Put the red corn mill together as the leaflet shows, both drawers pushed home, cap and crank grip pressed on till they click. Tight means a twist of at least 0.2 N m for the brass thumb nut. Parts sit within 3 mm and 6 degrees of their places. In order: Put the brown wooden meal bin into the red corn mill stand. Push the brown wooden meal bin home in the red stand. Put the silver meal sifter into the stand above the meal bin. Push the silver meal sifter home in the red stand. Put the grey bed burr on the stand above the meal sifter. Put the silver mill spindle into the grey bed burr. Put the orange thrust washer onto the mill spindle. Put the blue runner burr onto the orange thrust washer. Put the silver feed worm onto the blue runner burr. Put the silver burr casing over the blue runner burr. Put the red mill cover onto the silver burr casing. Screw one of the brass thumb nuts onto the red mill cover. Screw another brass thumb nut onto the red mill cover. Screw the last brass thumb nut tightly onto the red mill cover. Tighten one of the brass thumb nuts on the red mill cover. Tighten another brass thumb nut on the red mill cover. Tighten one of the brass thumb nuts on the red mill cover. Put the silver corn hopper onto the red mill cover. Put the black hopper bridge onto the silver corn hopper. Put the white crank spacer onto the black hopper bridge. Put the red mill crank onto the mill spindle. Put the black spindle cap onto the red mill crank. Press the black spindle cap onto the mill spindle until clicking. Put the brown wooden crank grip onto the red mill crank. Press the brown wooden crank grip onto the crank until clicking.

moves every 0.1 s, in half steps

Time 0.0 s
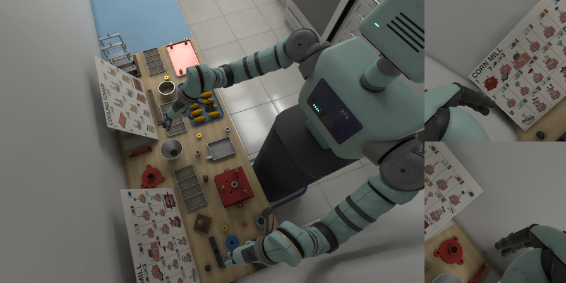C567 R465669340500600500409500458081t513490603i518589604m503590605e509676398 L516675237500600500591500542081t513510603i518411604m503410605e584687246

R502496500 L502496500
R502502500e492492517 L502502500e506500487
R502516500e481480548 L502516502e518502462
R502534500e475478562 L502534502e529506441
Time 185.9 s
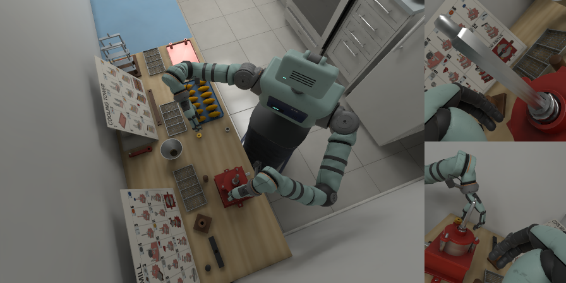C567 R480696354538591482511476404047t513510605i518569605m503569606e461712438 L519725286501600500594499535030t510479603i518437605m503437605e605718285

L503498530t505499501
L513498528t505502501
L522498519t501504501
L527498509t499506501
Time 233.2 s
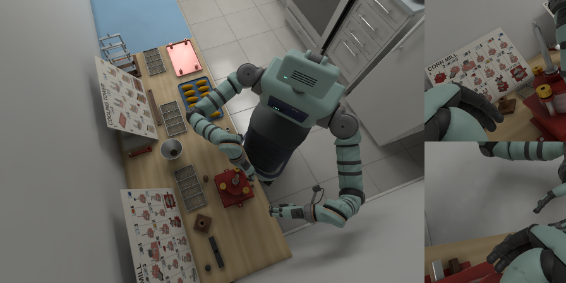C567 R528725307493599492577500436027t516523604i518563605m503562605e474717375 L556716272468591527593525528032t513483605i518438605m503439605e641733285

R477500489t492500499
R476500499t493496500
R475498507t495493501
R478498516t497490501
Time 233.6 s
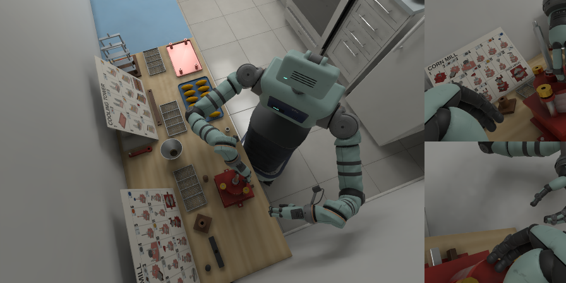C567 R523726306493599492577500436024t508526603i518563605m503562605e473717376 L556716271468591527593525528032t513483605i518438605m503439605e641733285

R485498525t500488502
R495498528t503488502
R505500527t505489502
R516498522t507493501
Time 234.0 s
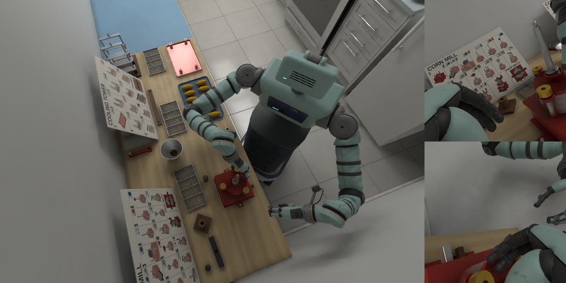C567 R523726311493599492577500436039t506511604i518563605m503562605e470717380 L556716272468591527593525528032t513483605i518438605m503439605e641733285

R520498516t508498501
R523498507t508502500
R523496496t506505500
R519496488t503506499
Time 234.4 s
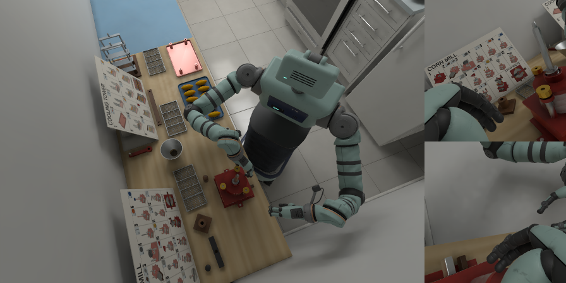C567 R527726312493599492577500436041t516509605i518563605m503562605e471717378 L556716272468591527593525528032t513483605i518438605m503439605e641733285

R514498483t501508499
R502498480t498507499e514510481
R494498479t496507500
R486498482t494506500
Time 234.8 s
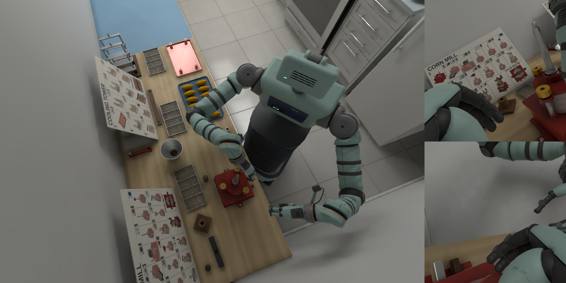C567 R528726307493599492577500436032t521518604i518563605m503562605e474717375 L556716272468591527593525528032t513483605i518438605m503439605e641733285

R477500487t493503500
R472500497t491498501
R471500507t489494501
R474502515t489489502
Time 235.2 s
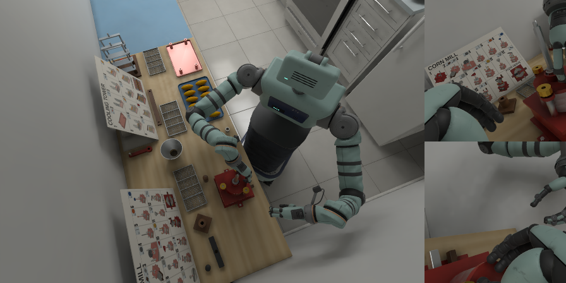C567 R524726306493599492577500436020t512530602i518563605m503562605e473717375 L556716271468591527593525528032t513483605i518438605m503439605e641733285

R479502526500500498500t492484502
R484500536507500493500t497481502
R487496541515500488500t502483502
R493496527511500489500t505489501
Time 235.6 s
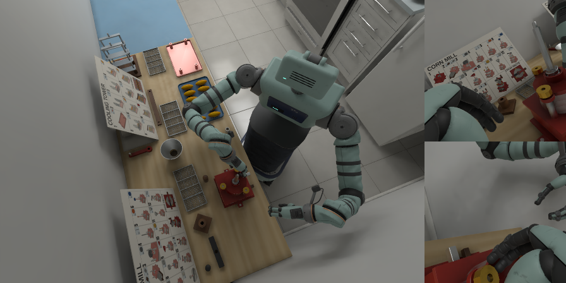C567 R521726313499600499577500436039t507511604i518563605m503562605e470717381 L556716272468591527593525528032t513483605i518438605m503439605e641733285

Rt506500501
Rt505505500
Rt504507500
hold
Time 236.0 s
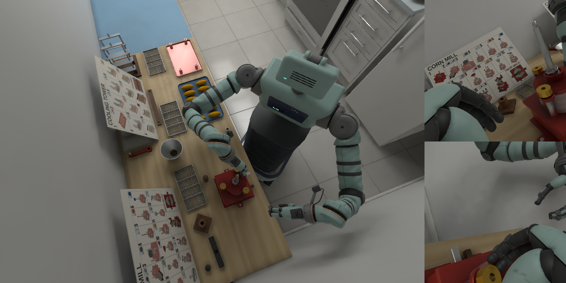C567 R521726313500600500577500436036t512514605i518563605m503562605e469717381 L556716272468591527593525528032t513483605i518438605m503439605e641733285

hold
R502494502500456500500t500502500i499499500m500499500
R500494500502412502500t500506499i499496499m500498499e529494453
R500496500500398502500t500502500i500498500m500498500
